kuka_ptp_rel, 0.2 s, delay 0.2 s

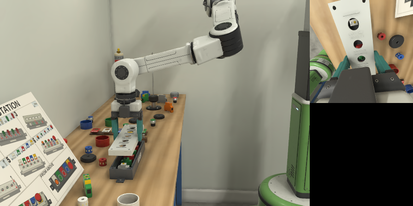R joints -96 70 106 96 112 76 84, 657 415 92, 0 0 -100, 100 0 0, 72. Torso joints 541. Base. Camera 435 1451 459, 12 -97 -23, -99 -12 -3

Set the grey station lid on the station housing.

PTP_REL {A1 0.03, A2 -0.01, A3 0.00, A4 -0.15, A5 -0.02, A6 -0.05, A7 0.11}
GRIP(66.8)
